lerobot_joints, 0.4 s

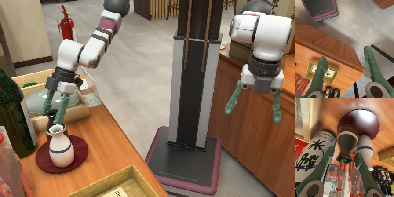R joints 18 10 53 -5 -44 33, 501 -368 787, 46 -21 -86, 42 91 0, 56. L joints 27 -2 79 0 -105 9, 467 212 896, 0 0 -100, 0 100 0, 100. Torso joints 879. Camera 1074 118 1307, -80 -24 -55, -29 96 0
{"right_j1.pos": 17.6, "right_j2.pos": 10.4, "right_j3.pos": 53.4, "right_j4.pos": -5.2, "right_j5.pos": -43.9, "right_j6.pos": 32.6, "right_grip.pos": 56, "left_j1.pos": 27.0, "left_j2.pos": -1.7, "left_j3.pos": 79.3, "left_j4.pos": 0.2, "left_j5.pos": -105.0, "left_j6.pos": 8.5, "left_grip.pos": 100, "t1.pos": 879.0}

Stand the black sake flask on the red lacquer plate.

{"right_j1.pos": 13.2, "right_j2.pos": 10.0, "right_j3.pos": 65.2, "right_j4.pos": -5.1, "right_j5.pos": -51.2, "right_j6.pos": 31.4, "right_grip.pos": 72, "left_j1.pos": 26.8, "left_j2.pos": -1.8, "left_j3.pos": 79.7, "left_j4.pos": 0.1, "left_j5.pos": -105.2, "left_j6.pos": 8.5, "left_grip.pos": 100, "t1.pos": 879.1}
